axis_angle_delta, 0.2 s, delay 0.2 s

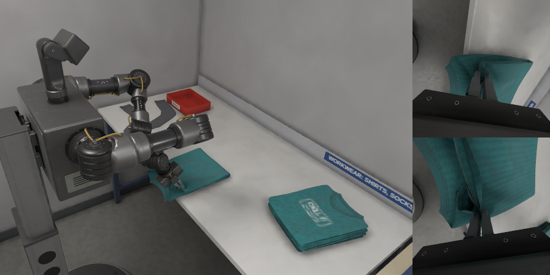R 471 -90 48, 53 0 -85, 85 0 53, 5. L 466 94 47, 53 0 -84, 84 -1 53, 7. Base. Camera -166 -1069 1046, 52 66 -53, 80 -59 6

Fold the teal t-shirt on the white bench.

right position: -0.2 0.0 -0.6; rotation: 0.03 -0.99 -0.10 0.8; gripper: 0.0
left position: -0.2 0.0 -0.6; rotation: 0.00 -1.00 -0.04 0.7; gripper: 0.7
base: 0.0 0.0 0.0
